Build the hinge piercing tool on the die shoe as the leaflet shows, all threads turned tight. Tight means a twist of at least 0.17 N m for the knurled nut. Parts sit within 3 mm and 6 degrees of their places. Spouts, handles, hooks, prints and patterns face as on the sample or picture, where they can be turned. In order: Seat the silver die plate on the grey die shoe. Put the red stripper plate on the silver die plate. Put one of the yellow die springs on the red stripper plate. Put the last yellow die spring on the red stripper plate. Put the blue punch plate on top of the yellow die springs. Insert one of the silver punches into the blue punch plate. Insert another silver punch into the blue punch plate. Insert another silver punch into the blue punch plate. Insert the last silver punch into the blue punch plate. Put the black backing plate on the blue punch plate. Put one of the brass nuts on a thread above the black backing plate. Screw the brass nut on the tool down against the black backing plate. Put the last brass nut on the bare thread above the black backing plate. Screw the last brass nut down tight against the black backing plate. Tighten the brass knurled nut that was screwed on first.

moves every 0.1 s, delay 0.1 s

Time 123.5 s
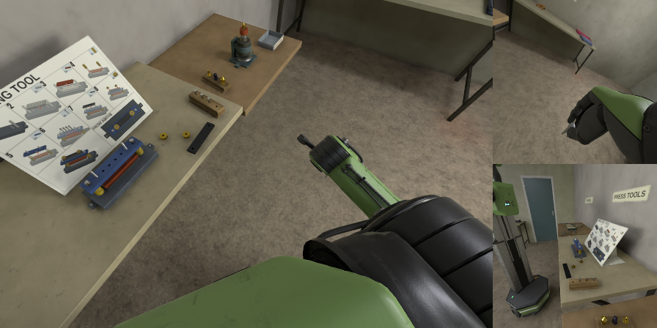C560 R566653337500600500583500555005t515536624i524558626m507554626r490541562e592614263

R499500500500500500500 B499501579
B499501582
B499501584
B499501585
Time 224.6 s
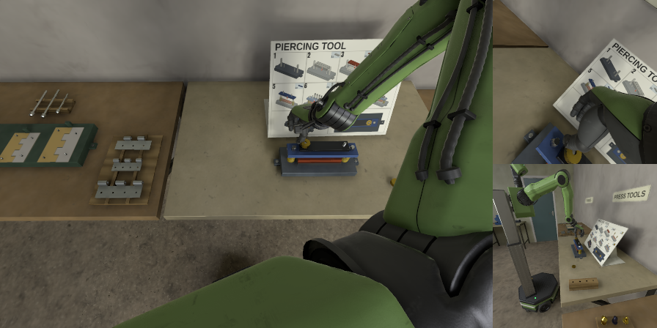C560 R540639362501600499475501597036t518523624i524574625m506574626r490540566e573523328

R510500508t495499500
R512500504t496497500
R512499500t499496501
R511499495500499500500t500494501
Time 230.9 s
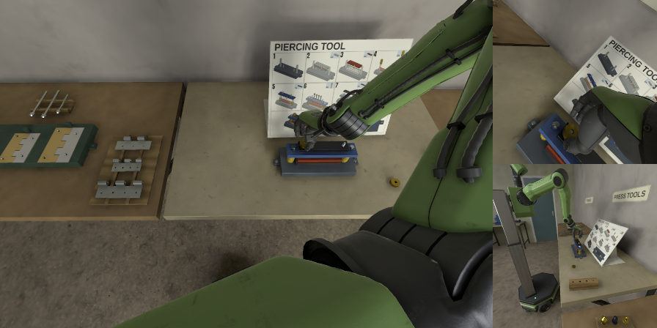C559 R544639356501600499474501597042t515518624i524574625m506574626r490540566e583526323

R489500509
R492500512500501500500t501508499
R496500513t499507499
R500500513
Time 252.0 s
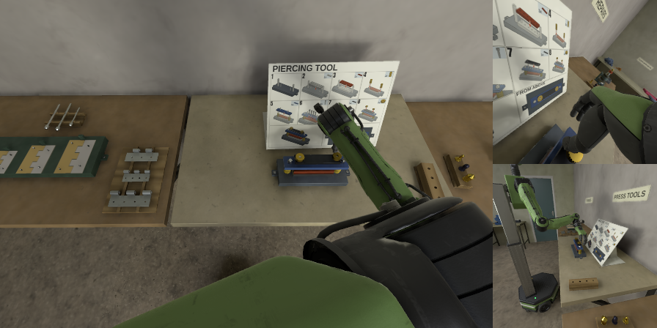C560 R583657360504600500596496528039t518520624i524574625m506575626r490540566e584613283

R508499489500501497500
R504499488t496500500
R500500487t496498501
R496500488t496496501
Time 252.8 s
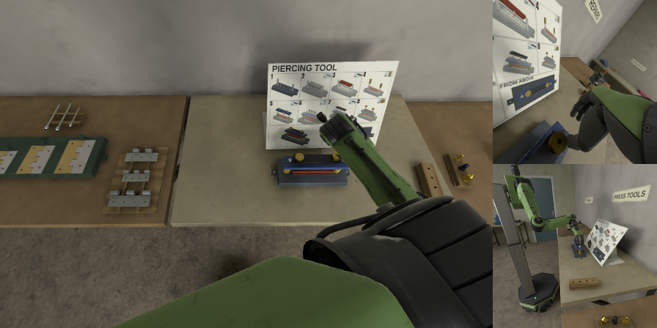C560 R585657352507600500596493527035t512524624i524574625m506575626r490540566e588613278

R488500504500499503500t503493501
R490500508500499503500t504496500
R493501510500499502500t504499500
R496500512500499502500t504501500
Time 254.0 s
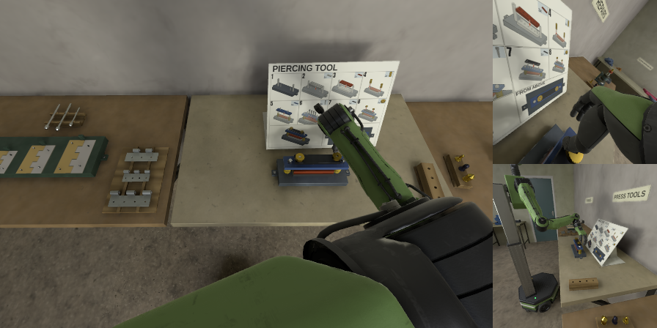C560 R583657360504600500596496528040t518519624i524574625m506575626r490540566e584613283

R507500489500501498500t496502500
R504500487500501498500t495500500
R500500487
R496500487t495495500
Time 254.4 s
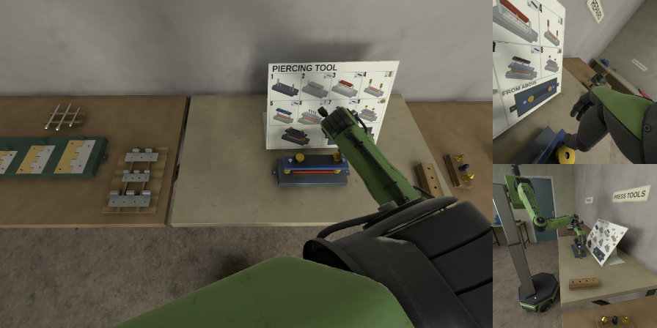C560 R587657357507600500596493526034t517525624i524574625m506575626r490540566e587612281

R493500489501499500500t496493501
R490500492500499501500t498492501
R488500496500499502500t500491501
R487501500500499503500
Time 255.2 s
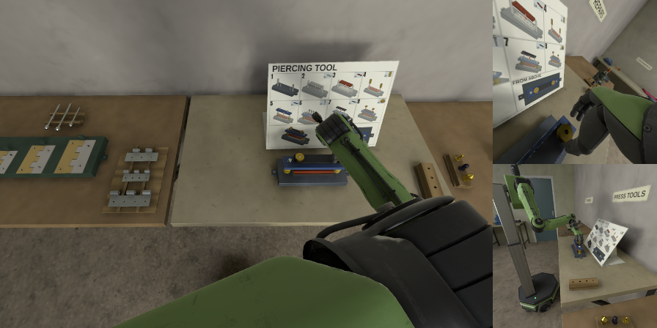C560 R580658353503600500596497529044t511515625i524574625m506575626r490540566e586614278

R499501512t504502500
R503500511t503504500
R506500509t501504500
R509500507500501499500t499504500
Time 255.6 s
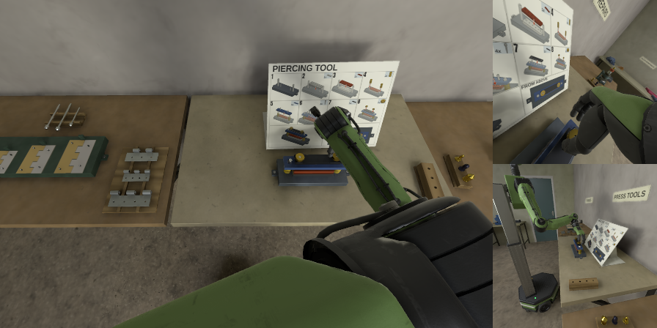C560 R579658358502600500596498530044t517515625i524574625m506575626r490540566e583615282

R511500504500501498500t498505500
R512499500500501498500t497504499
R512499496500501497500t497504499
R510499492500501497500t496504499
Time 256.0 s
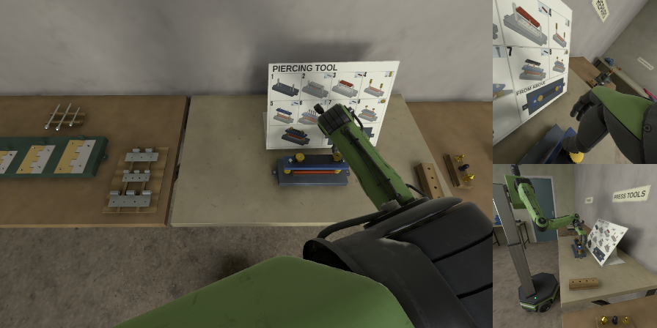C560 R583658360504600500596496528041t518518625i524574625m506575626r490540566e584613283

R507500489500501498500
R504500487500501498500t495500500
R501500486t495497500
R496500487t495495500
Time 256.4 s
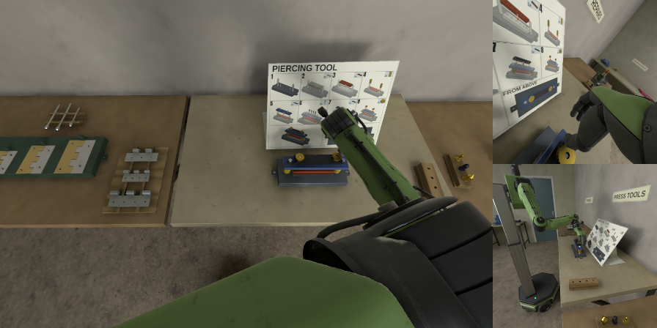C560 R587658357507600500596493527034t517525624i524574625m506575626r490540566e587612281

R493500488500499500500t496493501
R490501491500499501500t498492501
R488501495500499502500t500491501
R487501500500499503500t502492501
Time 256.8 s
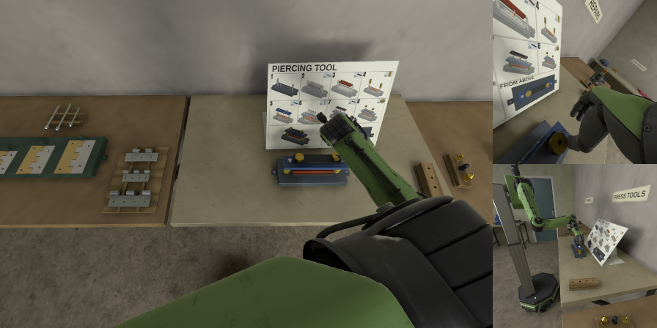C560 R584658352507600500596493527037t511522624i524574625m506575626r490540566e588613277

R487500504500498503500
R489500508t504497501
R492500509500499502500t504500500
R496500506t505502500
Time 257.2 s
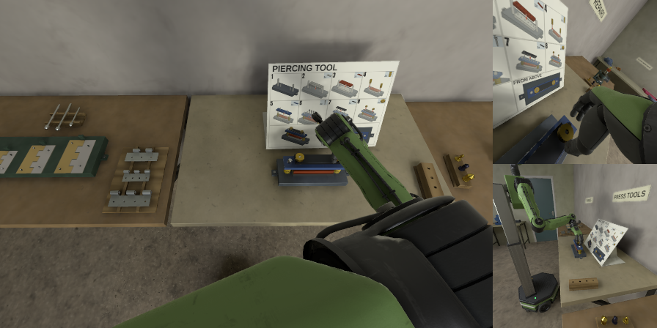C560 R580658353503600500596497529045t512514625i524574625m506575626r490540566e586614278

Rt503503500
R500500500500500500500t502504500
hold
Rt501505499
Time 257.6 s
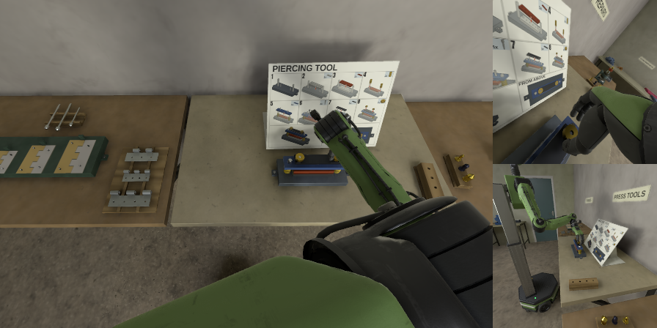C560 R579658355502600501595498530044t515515625i524574625m506575626r490540566e585615279

Rt501506499
hold
R501499504t501507499
R501499509
R503500512t502508499
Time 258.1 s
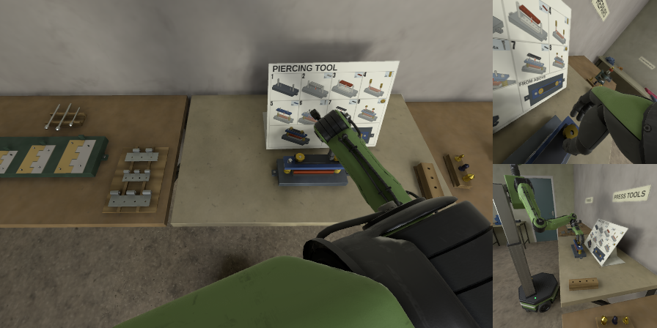C559 R579658356502600500595498530043t515516624i524574625m506575626r490540566e585615280

R506500511
R510500508500501499500t501509499
R512500504500501498500t499508499
R513500500500502498500
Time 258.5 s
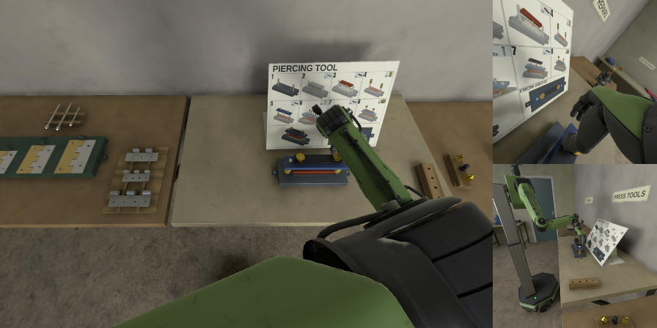C560 R582658360503600500596497529037t518522624i524574625m506575626r490540566e584614283

R513499496500502497500t497503500
R511499492500501497500t496501500
R507499490500501497500t496498501
R503499488t496497501
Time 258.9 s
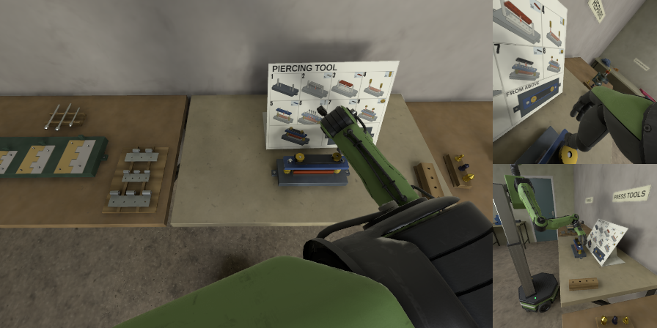C560 R586658358506600501596494527033t517526624i524574625m506575626r490540566e586613282

R500500487t496495501
R497500488t496494501
R494500489500499500500t497492501
R490500492500499501500t499491501
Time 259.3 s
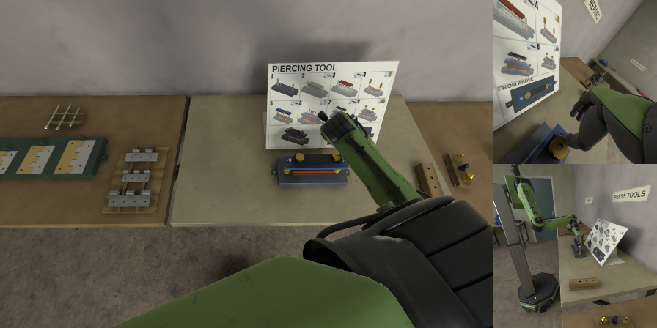C560 R586657353508600500596492526034t513525624i524574625m506575626r490540566e588612279

R488501496500499502500t500491500
R488501501500499503500t501492500
R489500504500498503500t503495500
R490500507t503498500
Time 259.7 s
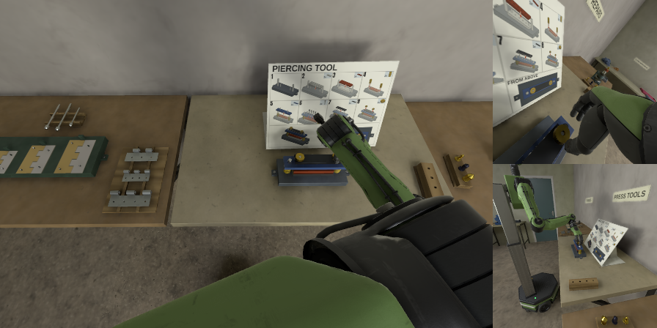C560 R582658352505600501596495528043t512516624i524574625m506575626r490540566e588614277

R492500509500499502500t503500500
R496501511500500502500t501503500
R499501512t501504500
R503500512t501506500
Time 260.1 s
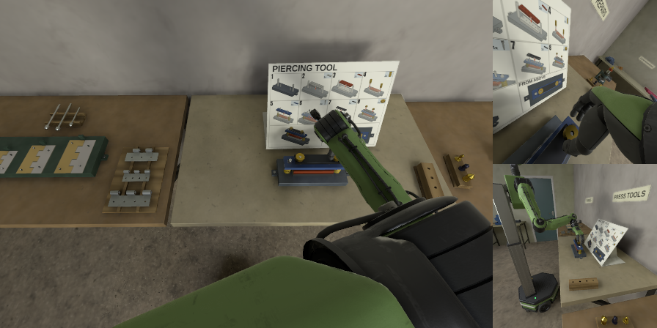C560 R579658357502600501596498529044t515515625i524574625m506575626r490540566e584615281

R506500510
R510500507500500499500t501506500
R512500504500501498500t500507499
R513499500500501497500t499507499
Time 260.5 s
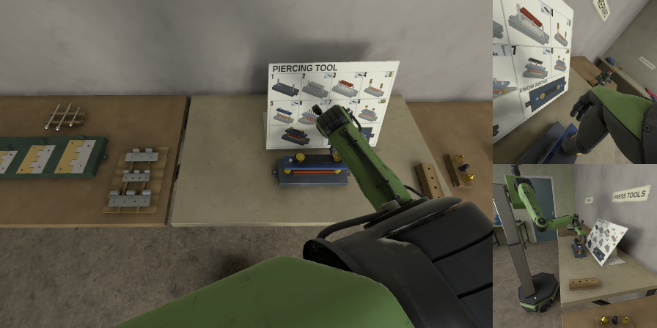C560 R582658360503600500596497529041t517518625i524574625m506575626r490540566e584614283

R513499496500501497500
R511499491500501497500t497504499
R508500488500501497500t496502500
R504500487500501498500t495499500
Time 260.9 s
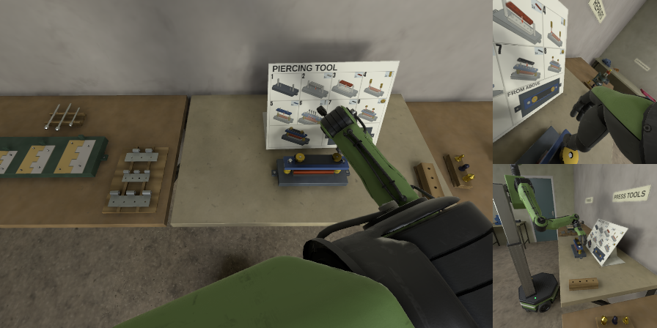C560 R586658358506600501596494527035t518524624i524574625m506575626r490540566e586613282

R500500487
R497500488t495495501
R494500489500499500500t496493501
R490500492500499501500t498491501
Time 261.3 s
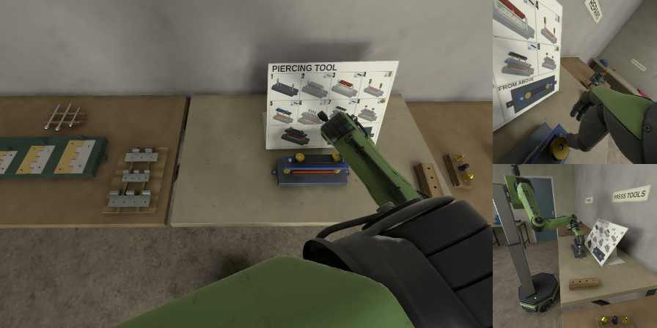C560 R586658353508600501596492527033t513526624i524574625m506575626r490540566e588612279

R488500495500499502500t500491501
R488500500500499502500t502492501
R488500504500499503500t503494501
R490501507499499503500t503497500
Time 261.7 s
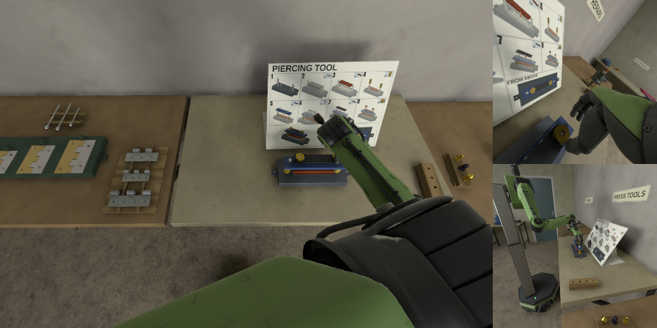C560 R582658352505600501596495528042t512517625i524574625m506575626r490540566e588613277

R493501510499499502500t504499500
R496500512500499502500t502503500
R499500512t501504500
R503500511t501506500
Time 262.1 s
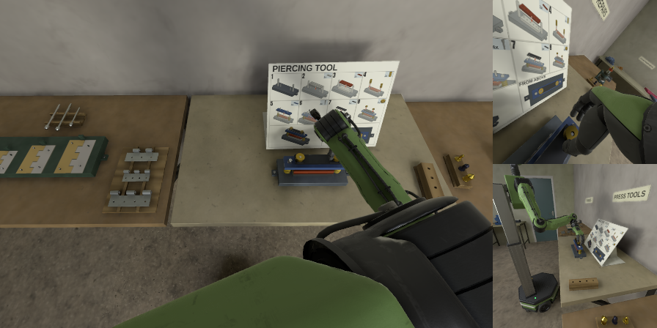C560 R579658356502600500596498530044t515515625i524574625m506575626r490540566e584615280

R506500509t501505499
R509500507500501499500t500506499
R512500504500501498500t500507499
R513500500500501498500
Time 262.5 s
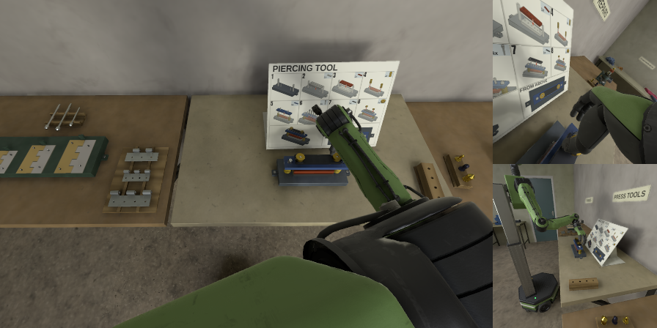C560 R581658360502600500596498529042t517517625i524574625m506575626r490540566e584614283

R513499496500501497500t498506499
R511499492500501497500t497504499
R508499488500501497500t496502500
R504500487t495499500
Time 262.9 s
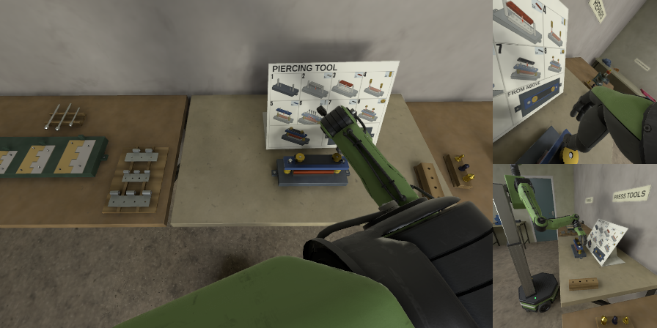C560 R586658358506600500596494527035t518524623i524574625m506575626r490540566e586613282

R501500486t495497501
R497500488t496495501
R494500489t497493501
R490500492500499501500t498492501
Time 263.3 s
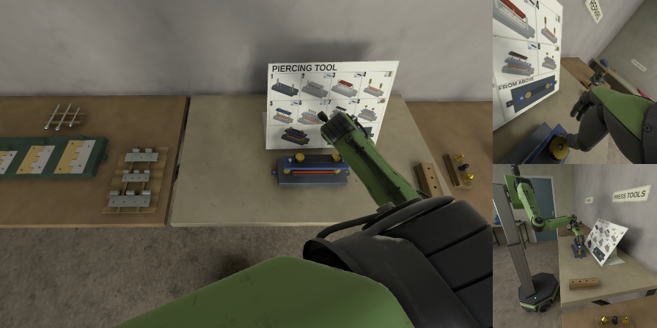C560 R586658353508600500596492527033t513526624i524574625m506575626r490540566e588612279

R488500495500499502500t500491501
R488500500500499503500t501492501
R489500504500499503500t503495500
R490501508500499503500
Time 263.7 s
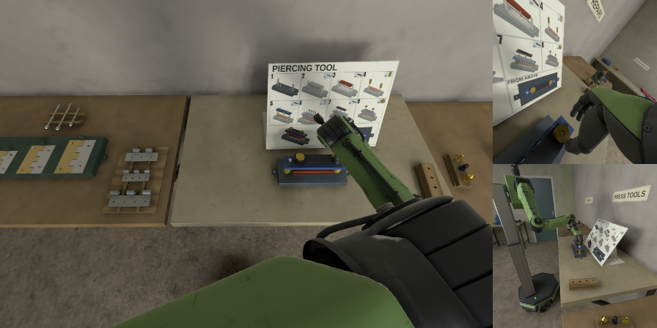C560 R582658352505600501596495528042t512517625i524574625m506575626r490540566e588614277

R492501509500499502500t504500500
R496500506
Rt502502500
R500500500500500500500t502503500
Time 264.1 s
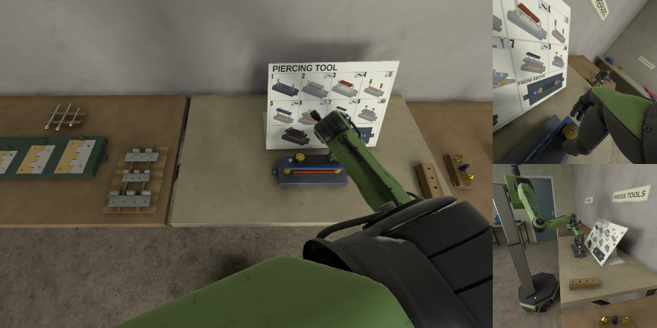C560 R579658354502600500596498529044t515515625i524574625m506575626r490540566e585615279

Rt501504500
Rt501505500
hold
R501500501t501506499
R501501506t501506499
R502501510t501507499
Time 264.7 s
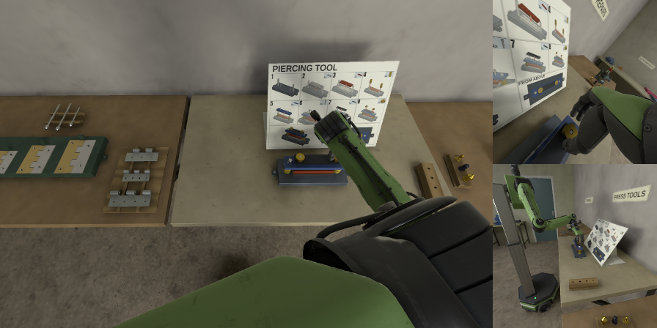C560 R579658355502600500596498529043t515516625i524574625m506575626r490540566e585615280

R504500512
R507500511t500508499
R510500508500501499500
R512500504500501498500t499508499
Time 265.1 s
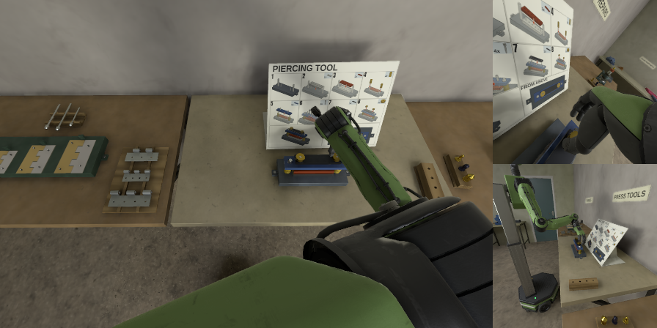C560 R580658359502600500596498529042t517517624i524574625m506575626r490540566e584615282

R513499499500501498500
R513499495500501497500t497504500
R510500492500501497500t496501500
R507500490500501498500t497498501
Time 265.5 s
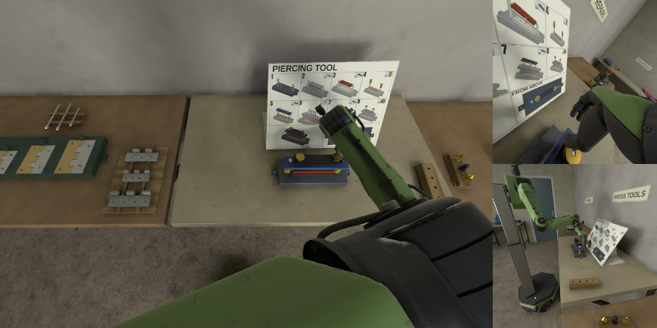C560 R585658359505600500596495528034t517525624i524574625m506575626r490540566e585613282

R504499488500501498500t497496501
R501499488t498495501
R497500489t498494500
R493500489500499500500t498493500
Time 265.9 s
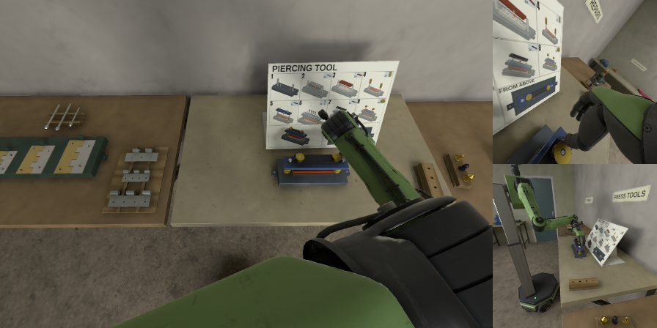C560 R587658355508600501596492526034t515525624i524574625m506575626r490540566e588612279

R490500492500499501500t499492500
R488501495500499502500t500491501
R487501500500499503500t502492501
R488500504500499503500
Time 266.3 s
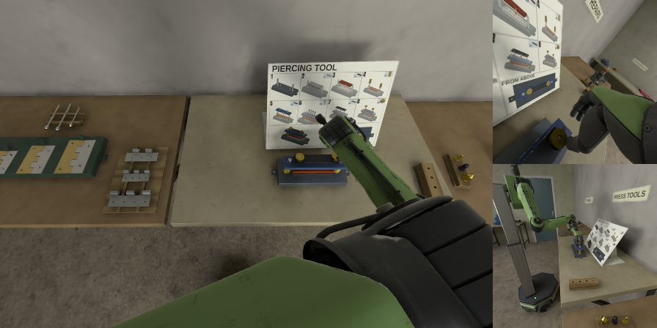C560 R583658351506600501596494528040t512519624i524574625m506575626r490540566e588614277

R490500508500499503500t503497500
R493501510t503500500
R496500512500499502500t503502500
R499500512t502504500
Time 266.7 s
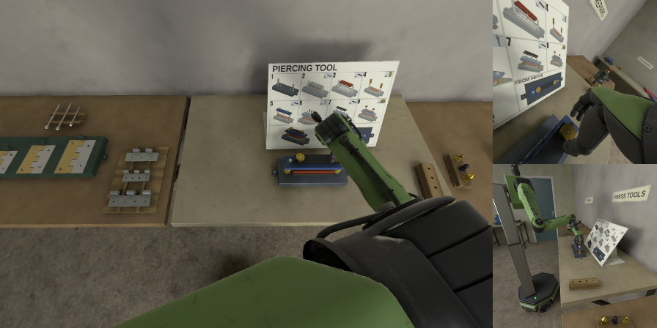C560 R579658354503600501596497529045t514514625i524574625m506575626r490540566e585615279

R503500511t502505500
R506500510t501506500
R509500507500501499500t500506500
R512500504500501498500
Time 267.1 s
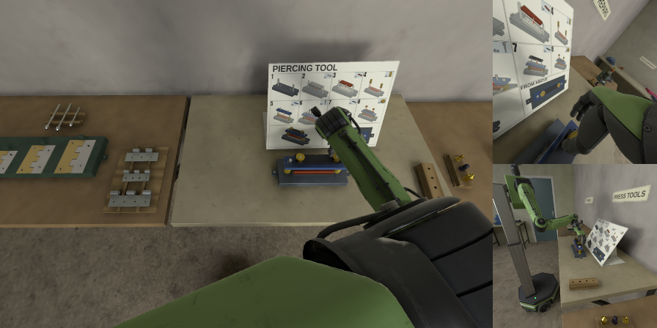C560 R580658359502600501596498530044t517515625i524574625m506575626r490540566e584615282

R512500500500501498500t498505499
R512499496500501497500t497503499
R510499492500501497500t496503499
R508499489500501497500
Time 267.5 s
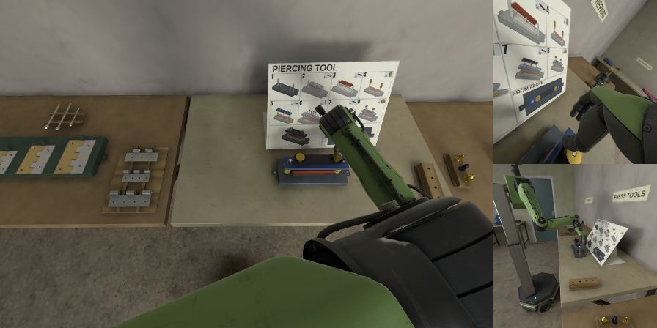C560 R585658359505600500596495528038t518521624i524574625m506575626r490540566e585613282

R504500487t495499500
R500500486t495497500
R496500487t496495501
R493500489t497494501
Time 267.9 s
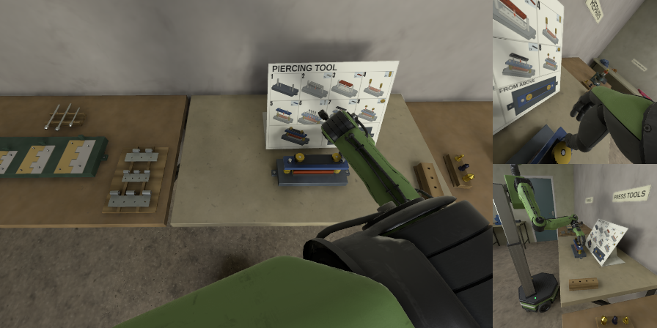C560 R587658355508600500596492527034t515525623i524574625m506575626r490540566e588612279

R490500492500499501500t498493501
R488500495500499502500t500493501
R488500500500499502500t501493501
R488500504500499503500t502498500
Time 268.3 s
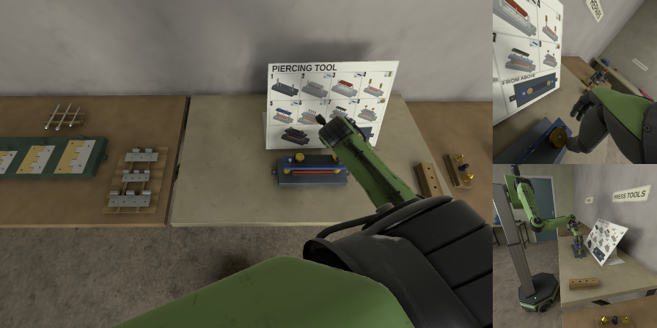C560 R583658351506600501596494528041t512518625i524574625m506575626r490540566e588614277

R490501508500499503500t503501500
R492501509500499502500
R495500507500499501500t504503500
hold
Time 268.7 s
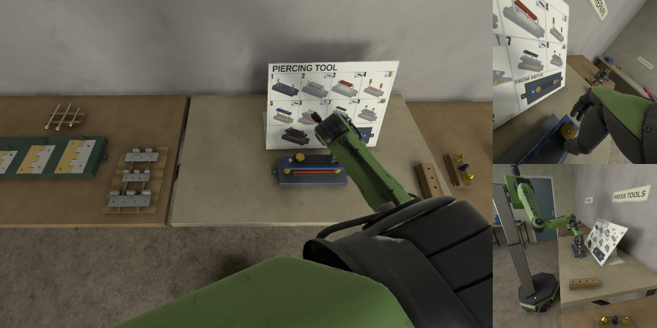C560 R579659354502600500596498529043t513516625i524574625m506575626r490540566e585615279

R500500501500500500500t504504499
Rt502505499
R500501499500499500500t501505499
R496501499500493500500
